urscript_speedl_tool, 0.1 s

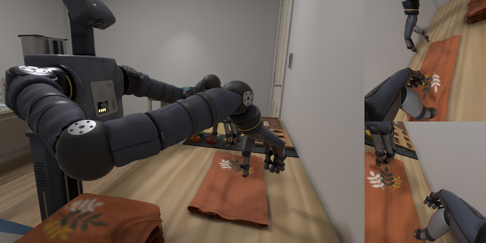R 202 260 557, 0 100 0, 88 0 47, 67, tips 15 6 125, 21 88 125, 4 88 125, -13 88 122, -27 87 110. L 147 261 789, 0 100 0, -47 0 89, 67, tips 15 -6 125, 21 -88 125, 4 -88 125, -13 -88 122, -27 -88 110. Base. Camera 355, 0 24 97, 100 -1 0

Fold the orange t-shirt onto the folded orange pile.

speedl(in_tool([0.037, 0.061, 0.015, 0.02, -0.04, -0.59]), a=5) # right
rq_move(72) # right
set_thumb([0.000, -0.013, 0.000]) # right
set_index([0.000, 0.000, 0.000]) # right
set_middle([0.000, 0.000, 0.000]) # right
set_ring([0.000, 0.000, 0.000]) # right
set_little([0.000, 0.000, 0.000]) # right
speedl(in_tool([0.053, -0.043, 0.009, 0.02, -0.02, 0.52]), a=5) # left
rq_move(71) # left
set_thumb([0.000, 0.013, 0.000]) # left
set_index([0.000, 0.000, 0.000]) # left
set_middle([0.000, 0.000, 0.000]) # left
set_ring([0.000, 0.000, 0.000]) # left
set_little([0.000, 0.000, 0.000]) # left
set_base([0.000, 0.000, 0.00])
